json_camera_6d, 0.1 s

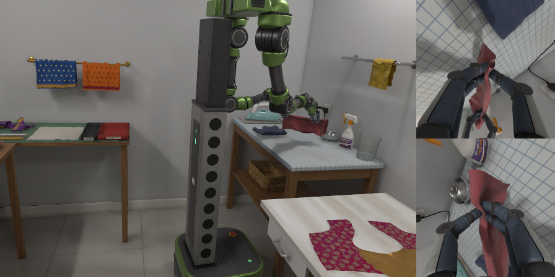R 712 -110 2083, 45 75 48, -53 66 -54, 0, tips 0 -13 144, 12 0 145, -12 -1 145. L 532 -149 2169, 29 82 50, 45 -58 68, 0, tips 0 11 144, 12 -1 146, -12 -2 145. Base. Camera 1478, 6 -95 -30
{"right": {"position": [0.712, -0.110, 2.083], "rotation": [0.721, 0.007, -0.692, -0.525, 0.658, -0.540], "gripper": 0.000, "thumb": [0.000, -0.013, 0.144], "index": [0.012, 0.000, 0.145], "middle": [-0.012, -0.001, 0.145]}, "left": {"position": [0.532, -0.149, 2.169], "rotation": [-0.844, -0.023, 0.536, 0.449, -0.577, 0.682], "gripper": 0.000, "thumb": [0.000, 0.011, 0.144], "index": [0.012, -0.001, 0.146], "middle": [-0.012, -0.002, 0.145]}, "base": [0.000, 0.000, 0.000]}

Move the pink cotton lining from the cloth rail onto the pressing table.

{"right": {"position": [0.712, -0.102, 2.084], "rotation": [0.721, 0.007, -0.693, -0.526, 0.657, -0.540], "gripper": 0.000, "thumb": [0.000, -0.009, 0.142], "index": [0.012, -0.003, 0.143], "middle": [-0.012, -0.005, 0.143]}, "left": {"position": [0.531, -0.142, 2.170], "rotation": [-0.844, -0.023, 0.536, 0.449, -0.578, 0.682], "gripper": 0.001, "thumb": [0.000, 0.006, 0.142], "index": [0.012, 0.005, 0.144], "middle": [-0.012, 0.002, 0.144]}, "base": [0.000, 0.000, 0.000]}
